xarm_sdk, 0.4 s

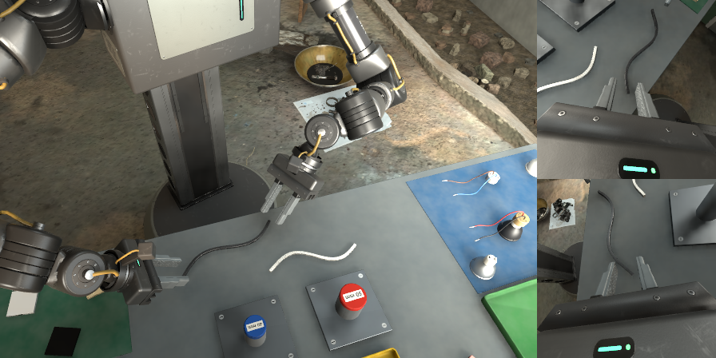R 436 -251 785, 5 69 -72, 100 -8 -1, 34. L 419 -16 785, 18 -68 -71, -97 -25 -2, 34. Base. Camera 807 -285 1522, -51 33 -79, 53 85 2
right.set_servo_cartesian([435.9, -250.5, 784.8, -179.5, -43.9, 85.2])
right.set_gripper_position(263)
left.set_servo_cartesian([418.6, -15.5, 785.5, -178.8, -44.5, -76.6])
left.set_gripper_position(263)
base.move(0.0, 0.0, 0.0)

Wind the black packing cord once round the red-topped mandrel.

right.set_servo_cartesian([435.6, -255.0, 774.7, -180.1, -43.1, 86.0])
left.set_servo_cartesian([417.2, -24.0, 774.1, -179.8, -43.0, -77.9])
